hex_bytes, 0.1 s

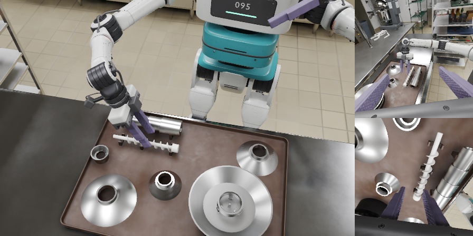R -98 851 583, 41 90 -13, 15 7 99, 46. L 219 496 745, -86 49 -16, -18 1 98, 128. Camera 948, -1 79 61, 100 1 0

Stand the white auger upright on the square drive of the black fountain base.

82784982D7ED7BC85EA49800800800800800800000
